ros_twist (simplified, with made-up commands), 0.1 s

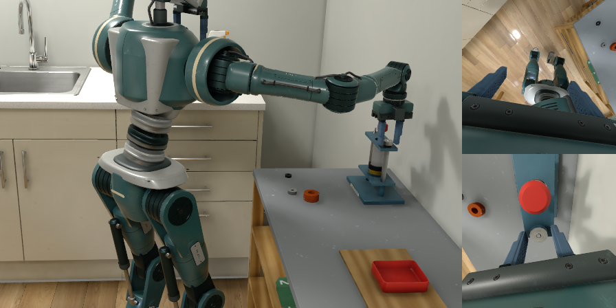R 516 -483 1019, 0 -1 -100, 86 -52 0, 42. L 259 126 1270, 0 0 -100, 0 -100 0, 110. Base. Camera -1092 -1340 1626, 68 64 -36, 69 -72 4

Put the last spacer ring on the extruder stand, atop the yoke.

right_twist: {linear: {x: -0.001, y: 0.003, z: 0.035}, angular: {x: 0.00, y: 0.00, z: 0.00}}
right_gripper: {position: 0.042}
left_twist: {linear: {x: 0.000, y: 0.000, z: 0.000}, angular: {x: 0.00, y: 0.00, z: 0.00}}
left_gripper: {position: 0.110}
cmd_vel: {linear: {x: 0.000, y: 0.000}, angular: {z: 0.00}}
